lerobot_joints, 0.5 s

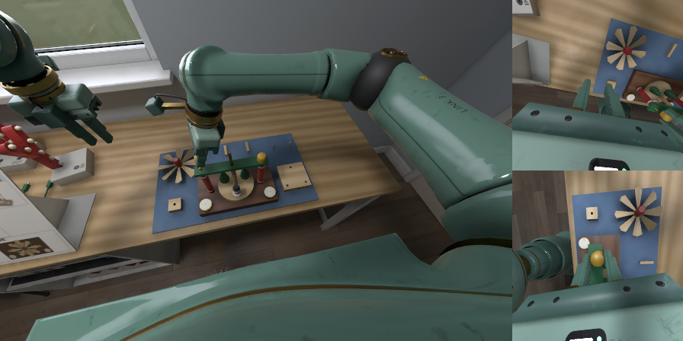R joints 93 12 -86 97 115 -88 11, 427 76 214, -6 34 -94, 99 17 0, 25. L joints 108 55 -96 100 132 -111 81, 500 298 259, 0 0 -100, 0 -100 0, 26. Torso joints 299. Base. Camera 148 -14 569, 51 -11 -85, -21 -98 0
{"right_j1.pos": 92.7, "right_j2.pos": 12.0, "right_j3.pos": -86.1, "right_j4.pos": 97.3, "right_j5.pos": 115.4, "right_j6.pos": -88.2, "right_j7.pos": 10.6, "right_grip.pos": 22, "left_j1.pos": 108.5, "left_j2.pos": 55.0, "left_j3.pos": -95.8, "left_j4.pos": 100.1, "left_j5.pos": 132.1, "left_j6.pos": -111.1, "left_j7.pos": 81.2, "left_grip.pos": 24, "t1.pos": 298.8, "forward.pos": 0.0, "left.pos": 0.0, "turn_left.pos": 0.0}

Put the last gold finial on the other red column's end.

{"right_j1.pos": 91.6, "right_j2.pos": 11.2, "right_j3.pos": -86.6, "right_j4.pos": 97.6, "right_j5.pos": 114.5, "right_j6.pos": -87.6, "right_j7.pos": 10.2, "right_grip.pos": 0, "left_j1.pos": 108.5, "left_j2.pos": 55.0, "left_j3.pos": -95.7, "left_j4.pos": 100.1, "left_j5.pos": 132.1, "left_j6.pos": -111.1, "left_j7.pos": 81.2, "left_grip.pos": 24, "t1.pos": 298.8, "forward.pos": 0.0, "left.pos": 0.0, "turn_left.pos": 0.0}
